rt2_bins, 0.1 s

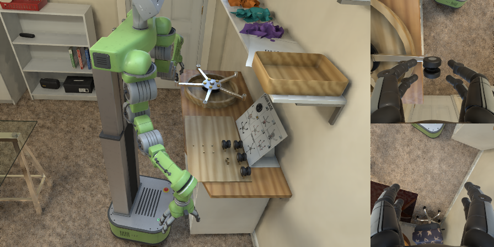R 324 -504 980, 0 -1 -100, 86 52 0, 126, tips 18 -74 147, 18 74 147, -18 74 147, -18 -74 147. L 74 700 964, 0 -1 -100, -98 -21 0, 61, tips 19 38 147, 18 -39 147, -18 -39 147, -18 39 146. Base. Camera 365 -1051 1978, -8 75 -65, 98 16 7

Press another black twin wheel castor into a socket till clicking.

0 128 127 127 128 128 128 0 128 128 128 128 128 128 128 128 128 128 128 128 128 127 129 128 128 128 131 128 128 128 128 128 128 128 128 128 128 128 128 132 111 128
